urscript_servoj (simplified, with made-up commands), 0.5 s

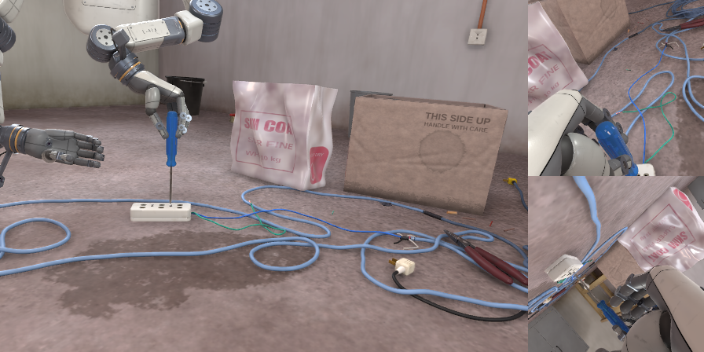R joints 26 19 -79 30 -4 66 -73, 391 -26 122, 74 67 3, -64 72 -28, 50, tips 15 14 124, 21 79 125, 4 79 125, -12 80 122, -27 82 109. L joints 50 16 -85 75 28 -113 172, 434 161 195, 30 16 -94, 27 -96 -8, 12, tips 15 -33 123, 21 -59 126, 5 -61 124, -13 -52 122, -28 -55 109. Torso joints 16. Camera 1246 157 329, -93 25 -26, 24 97 7
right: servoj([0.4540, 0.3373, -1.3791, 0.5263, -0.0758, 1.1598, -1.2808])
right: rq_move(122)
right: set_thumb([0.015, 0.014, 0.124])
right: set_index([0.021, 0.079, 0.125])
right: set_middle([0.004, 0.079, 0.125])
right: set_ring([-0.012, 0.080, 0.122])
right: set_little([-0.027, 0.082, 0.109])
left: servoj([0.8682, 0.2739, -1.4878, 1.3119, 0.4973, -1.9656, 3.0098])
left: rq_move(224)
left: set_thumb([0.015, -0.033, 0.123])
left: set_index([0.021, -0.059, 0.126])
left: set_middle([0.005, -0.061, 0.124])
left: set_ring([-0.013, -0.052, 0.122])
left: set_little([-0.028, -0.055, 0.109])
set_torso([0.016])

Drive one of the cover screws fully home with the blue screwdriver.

right: servoj([0.4538, 0.3400, -1.3791, 0.5315, -0.0758, 1.1573, -1.2802])
right: rq_move(123)
right: set_thumb([0.015, 0.014, 0.125])
right: set_middle([0.004, 0.080, 0.125])
left: servoj([0.8946, 0.4678, -1.6683, 1.6162, 0.3310, -1.7769, 2.8026])
left: rq_move(254)
left: set_thumb([0.019, -0.061, 0.111])
left: set_index([0.020, -0.040, 0.118])
left: set_middle([0.005, -0.045, 0.116])
left: set_little([-0.028, -0.056, 0.109])
